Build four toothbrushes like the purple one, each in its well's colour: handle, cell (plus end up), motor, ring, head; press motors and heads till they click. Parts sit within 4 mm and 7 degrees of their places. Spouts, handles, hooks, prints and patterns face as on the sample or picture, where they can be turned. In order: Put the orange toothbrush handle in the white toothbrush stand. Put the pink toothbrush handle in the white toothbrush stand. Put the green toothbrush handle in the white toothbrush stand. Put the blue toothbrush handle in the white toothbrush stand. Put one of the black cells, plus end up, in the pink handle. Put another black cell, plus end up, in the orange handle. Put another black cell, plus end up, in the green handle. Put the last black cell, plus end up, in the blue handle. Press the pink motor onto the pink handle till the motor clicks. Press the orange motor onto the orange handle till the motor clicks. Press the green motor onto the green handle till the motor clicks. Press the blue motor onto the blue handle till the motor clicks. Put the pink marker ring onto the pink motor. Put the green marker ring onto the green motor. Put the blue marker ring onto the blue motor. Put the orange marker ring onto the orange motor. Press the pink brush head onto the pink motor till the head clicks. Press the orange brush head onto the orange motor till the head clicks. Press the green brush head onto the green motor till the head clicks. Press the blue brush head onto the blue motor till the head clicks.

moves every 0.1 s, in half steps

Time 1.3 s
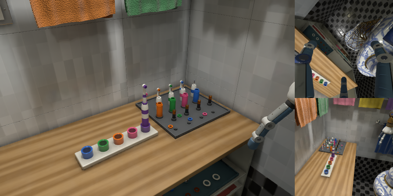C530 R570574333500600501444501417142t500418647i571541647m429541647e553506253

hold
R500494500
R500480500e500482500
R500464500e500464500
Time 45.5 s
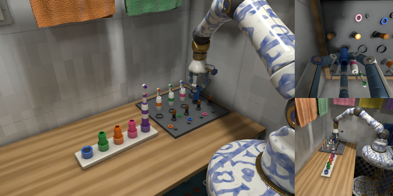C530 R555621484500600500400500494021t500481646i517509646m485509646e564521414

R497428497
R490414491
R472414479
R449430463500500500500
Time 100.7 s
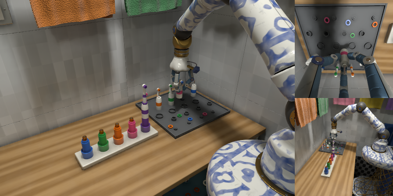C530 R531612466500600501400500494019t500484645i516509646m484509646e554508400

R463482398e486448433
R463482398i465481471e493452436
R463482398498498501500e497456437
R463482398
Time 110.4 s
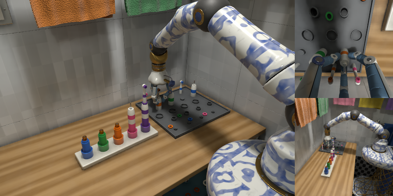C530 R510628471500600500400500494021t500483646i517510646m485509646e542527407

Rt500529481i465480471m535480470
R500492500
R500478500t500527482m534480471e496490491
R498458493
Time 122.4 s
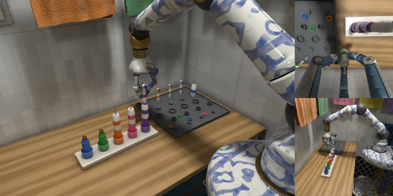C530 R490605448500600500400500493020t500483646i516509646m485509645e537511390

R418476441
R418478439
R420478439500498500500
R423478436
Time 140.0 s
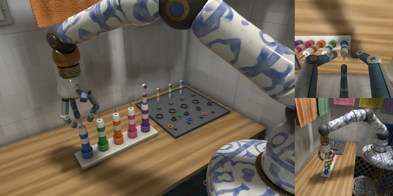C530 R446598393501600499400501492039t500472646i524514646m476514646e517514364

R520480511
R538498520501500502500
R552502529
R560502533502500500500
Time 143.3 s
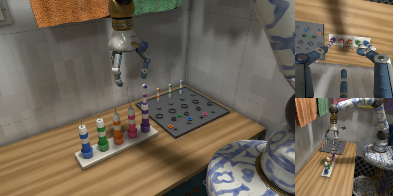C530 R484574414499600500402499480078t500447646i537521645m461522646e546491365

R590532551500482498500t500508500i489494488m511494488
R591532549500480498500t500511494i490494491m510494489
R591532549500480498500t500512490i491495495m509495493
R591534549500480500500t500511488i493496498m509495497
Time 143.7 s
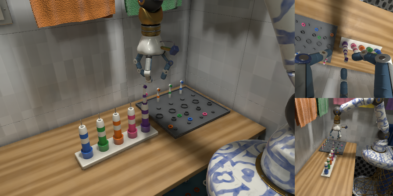C530 R504581426500600500406500466049t500461641i524514633m474515633e553489368

R591532549500480500500t500512491m505497499
R591532549500480498500t500509495i497498500m504498500
R591532549500480498500t500507498
R591532549500480500500t500505499
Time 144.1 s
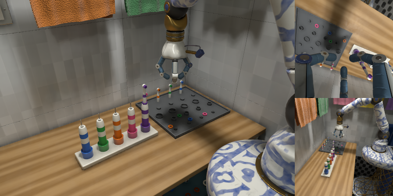C530 R524589437500600500412500452033t500473633i520511632m480512633e559489374

R591532549500482500500t500505500
R591534549500484498500t500499500i493496496m508495496
R589538549500484498500t500502500i500500501m500499500
R585542548502486500500i501501500m499501500e513520540
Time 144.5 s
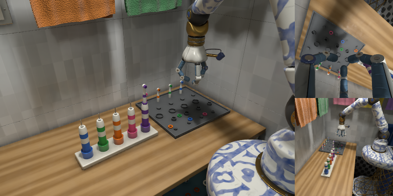C530 R541595446500600499419500442026t500475632i517510631m484510631e563491382

R578554542502488500500i503502502
R567568537500490498500m498501501
R549586527500494498500
R529598515
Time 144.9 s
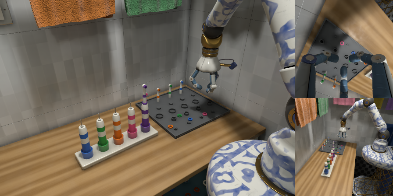C530 R558611456500600499424499435029t500478632i519511633m481511632e566498393

R511596505
R502586500
R498564500
R500540498
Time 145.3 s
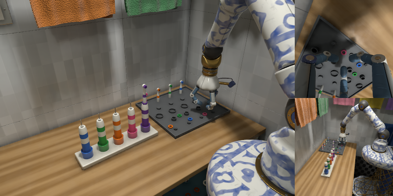C530 R559630457500600499424500435029t500478632i519511633m480511633e565507403

R500530498
R498526500
R498516501
hold
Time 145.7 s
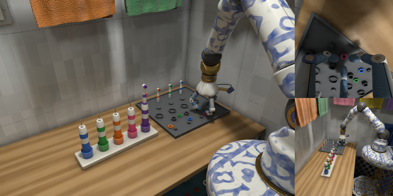C530 R559635457500600500424500435029t500478632i519511633m480511633e564510406

hold
hold
R502506500500498500500
R502514499
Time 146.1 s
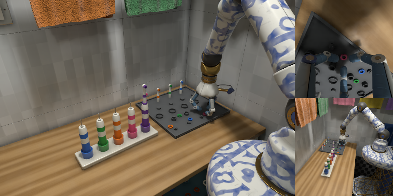C530 R560636457500600500424500435029t500478632i519511633m480511633e564510406

R502518500
R500518500
R500518500
R500516498
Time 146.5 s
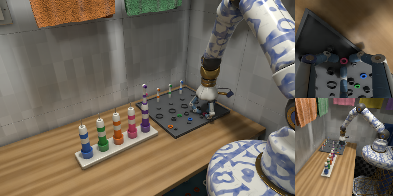C530 R560641457500600500425500434029t500478632i519511633m480511633e564513408

R502510500
hold
hold
Rt500503501i498499501m502499501
Rt500505501i496498501m504498501
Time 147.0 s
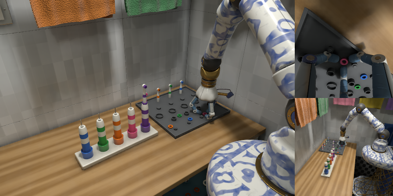C530 R560641457500600500425500434026t500479632i518511632m482511632e565513408

R500504498i496497500
Rt500504500i496497500m504498500
Rt500503500i496497500m504498500
Rt500503500i496498500m504498500
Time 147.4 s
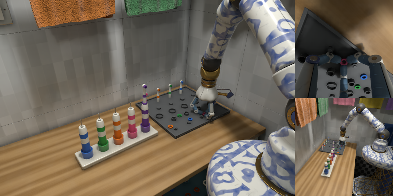C530 R560641457500600500425500434016t500484632i514508632m486508632e564513408

Rt500500499i498499499m502499499
Rt500506495i491495493m509495493
Rt500511492i485491487m515491487
Rt500512492i483490487m517491487
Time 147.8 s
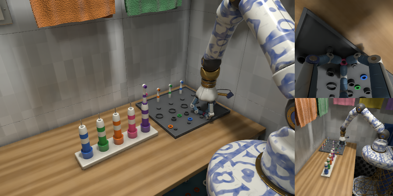C530 R560641457500600500425500434014t500485631i512507631m486507631e564513408

R500500500
R500486500i484490487
R497470497e494480482
R481454487500502500500e485468469
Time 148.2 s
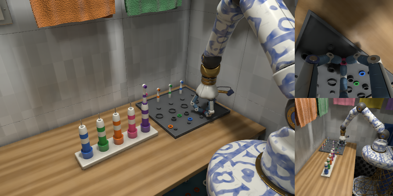C530 R559637456500600500425500434014t500485631i512507631m486507631e564511407

R461446474500506500500e478460457
R446446454500510500500
R435450439500512500500
R431456427500516500500
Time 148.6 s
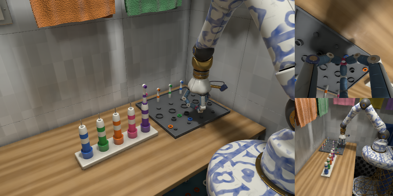C530 R546625445500600501420500441014t500485631i512507631m486507631e558502395

R435460422500518500500
R437460421498520500500
R440460419498520500500
R440462419498522501500
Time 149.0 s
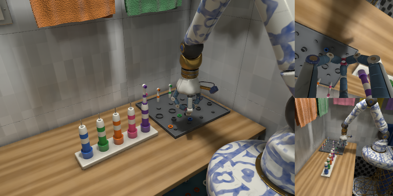C530 R533617427500600501412501453014t500485631i512507631m486507631e554493380

R438462419498522501500
R437462423498522500500
R432462426500522500500
R426462432500522500500e491488446
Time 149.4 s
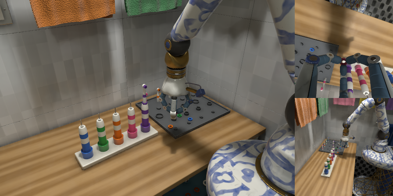C530 R520609412500600501406500467014t500485631i512507631m486507631e553488366

R419462443500522500500e484494457
R408462465498522501500e476504473
R404462489498522501500
R406464520500520500500i485489486m518492486
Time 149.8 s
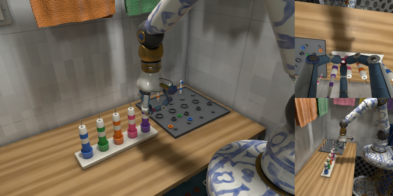C530 R499600404500600500401500485014t500485631i512507631m486507631e548489359

R412466546500516500500
R427474560500514502500
R443486562500510502500
R464502547500506502500
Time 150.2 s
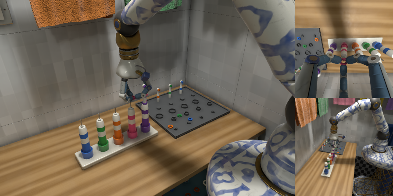C530 R484595416501600500400501495014t500485631i512507631m486507631e537496365

R481516528501504502500
R493512513
hold
hold
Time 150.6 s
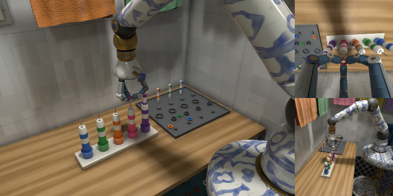C530 R482597419500600500400500496014t500485631i512507631m486507631e534499367

hold
R502512499
R502524499
R502530500
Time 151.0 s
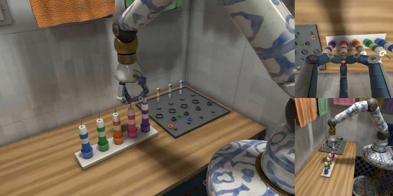C530 R482601418500600500400500496014t500485631i512507631m486507631e534499368

R502530500
R502526500
R500520500
R500516500
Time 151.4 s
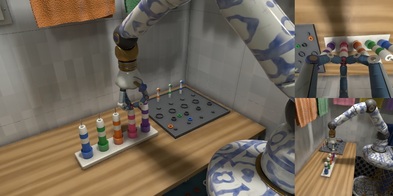C530 R483606418500600500400500496014t500485631i512507631m486507631e532501369

R500514500
R500510500
hold
hold
Ri485488486
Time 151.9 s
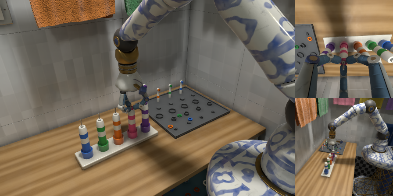C530 R483608418500600500400500496014t500485631i512507631m486507631e531502370

Rt500509494i489491490m514494490
Rt500503498i496497497m505498497
Rt500499500i500501500m499500500
Rt500498500i501501500m499501500
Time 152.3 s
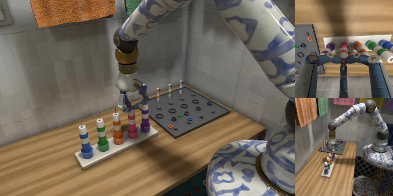C530 R483608418500600500400500496016t500483632i513508632m486507632e531502370

Rt500498500i502501500m498501500
Rt500497500i502501500m498501500
Ri503502500m497501500
Ri502501500m498501500
R502496500t500498500i503502500m498502500
R502482500t500497501i504502501m497502501
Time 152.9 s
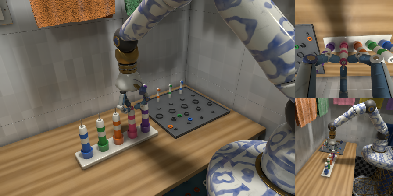C530 R483608418500600500400500496023t500480631i516509632m483509632e532502370

R500466500i503502501m498502501
R498442500
R498420500
R500404500
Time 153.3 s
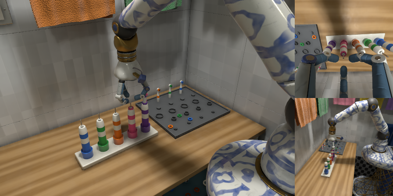C530 R482596418499600501400499496028t500478632i519511632m481511632e536498367

R502398500e523476481
R505408503498498500500
R511424507498496500500
R526456519500490500500
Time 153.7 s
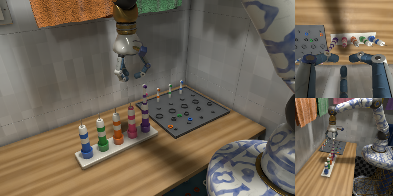C530 R483577419499600500400499495028t500478632i519511633m481511632e541493365

R540488530500482498500
R551520537499474498500
R556544541498468500500
R558554541500466500500
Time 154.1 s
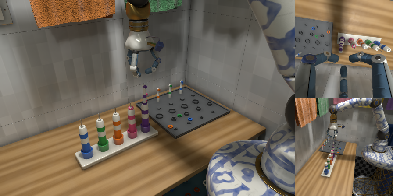C530 R494579427500600500403500476028t500478632i519511633m481511632e545492368

R554556538500464500500
R553554538500464500500
R551554537500464500500
R549554535500462500500
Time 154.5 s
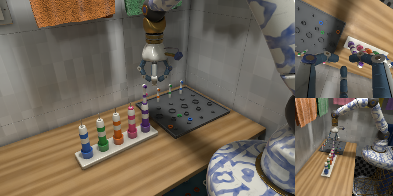C530 R506591435500600500413499451028t500478632i519511633m481511632e547494375

R549554535500462500500
R551554535502464500500
R553556536502464500500e504518534
R556562539500464498500
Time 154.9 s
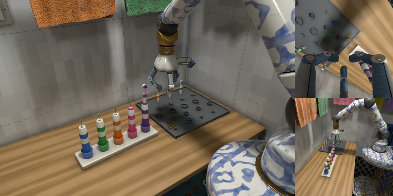C530 R517603443499600500430500428028t500478632i519511633m481511632e549497383

R558570541500466498500
R554578538500470500500
R548584532500476500500
R535586525502486500500
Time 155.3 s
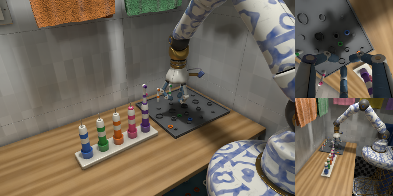C530 R527618451500600499446500416028t500478632i519511633m481511632e551505395

R525582516502492500500
R513562507
R503542503
R502520500
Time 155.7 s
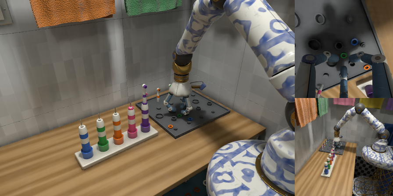C530 R531634454500600500451500413028t500478633i519511633m481511632e550513402

R502506500
hold
hold
R500506500500498500500
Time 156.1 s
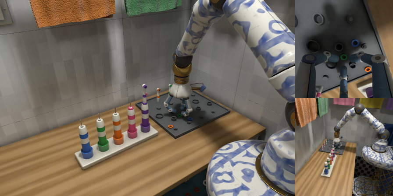C530 R531635454500600500451500413028t500478633i519511633m481511632e550513402

R500514500
R500518500
R500518500
R500518500
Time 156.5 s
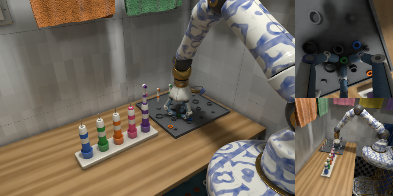C530 R532639454500600500452500412028t500478632i519511633m481511632e550515404

R500516500
R500510500
hold
hold
Rt500505501i496498501m504498501
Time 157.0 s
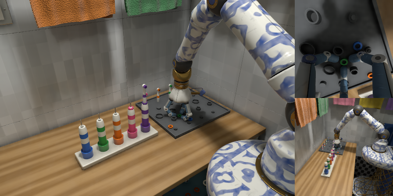C530 R532641455500600500452500412028t500478632i519511632m481511632e550517405

hold
Rt500505500i496498500
Rt500504500i496497500m504498500
Rt500503500i496497500m504498500
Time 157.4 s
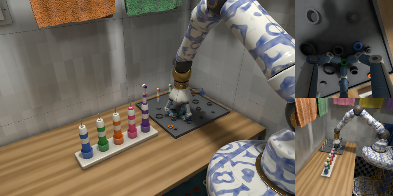C530 R531641455500600500452500412016t500484632i514508632m486508632e550517405

Rt500503500i499499500
Rt500503497i494497496m506497496
Rt500508493i488493490m512493490
Rt500512491i482490485m517490485
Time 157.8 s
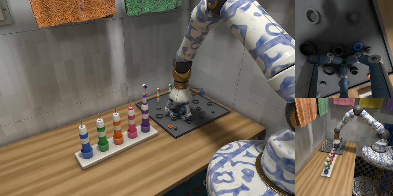C530 R531641455500600500452500412014t500485631i513507631m487508631e550517405

Rm516490487
R500494500i483491487
R500480500
R500456500e499474479
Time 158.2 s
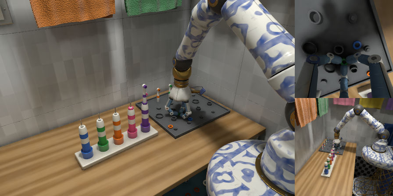C530 R532638455500600500452500412014t500485631i513507631m488508631e550516404

R500434500
R498416500
R498404500
R500398500
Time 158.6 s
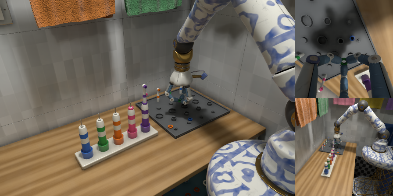C530 R531619455500600501452500412014t500485631i513507631m488508631e552506397

R500396500
R500396500
R500396502
R495402497498502500500
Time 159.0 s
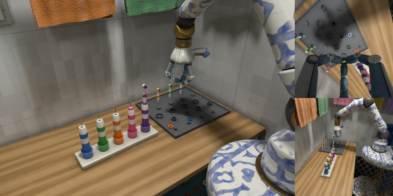C530 R531596454500600501452501412014t500485631i513507631m488508631e557497388

R484412490498504500500
R462428478498508500500
R438450466500514500500e481490470
R421472462500520500500e469498474
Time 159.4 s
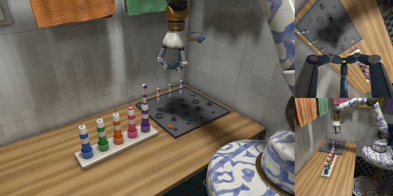C530 R521582449500600500445500417014t500485631i513507631m488508631e557493381

R409490459500524500500
R405502460500528500500
R405508460500532500500
R404510462500534502500
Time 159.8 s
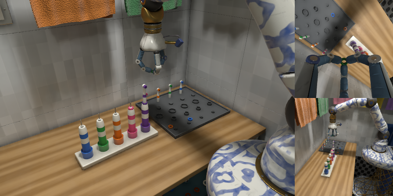C530 R501582440501600500428501431014t500485631i513507631m488508631e548495378

R404510462500534502500
R406510462500534500500
R406510462500534500500
R409510459500536502500
